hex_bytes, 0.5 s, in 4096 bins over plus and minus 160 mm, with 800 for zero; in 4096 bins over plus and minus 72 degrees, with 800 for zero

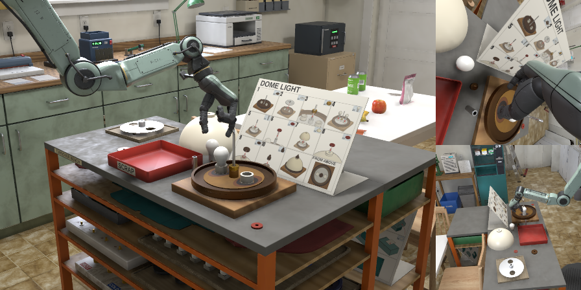R -6 460 1536, -12 89 -44, 95 24 22, 35, tips 20 19 149, 20 93 150, 8 52 89, -13 48 79. Base. Camera 606, 0 31 95, 100 1 0

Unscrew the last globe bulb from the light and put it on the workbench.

5687A987985A77FA13B1C800800800800800800800800800800800800800800800
